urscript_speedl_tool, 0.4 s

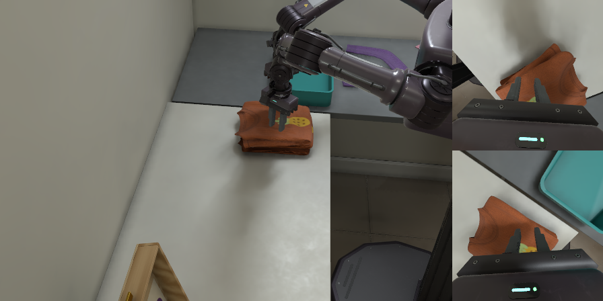R 167 1125 1577, -4 100 3, 87 2 50, 28. L 147 1125 1397, -3 100 -1, -75 -1 66, 28. Base. Camera 1245, -1 66 75, 100 1 0

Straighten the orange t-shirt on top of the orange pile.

speedl(in_tool([0.050, -0.050, -0.001, 0.06, 0.08, -0.66]), a=5) # right
rq_move(180) # right
speedl(in_tool([0.053, 0.049, -0.003, -0.05, 0.03, 0.66]), a=5) # left
rq_move(181) # left
set_base([0.000, 0.000, 0.000])
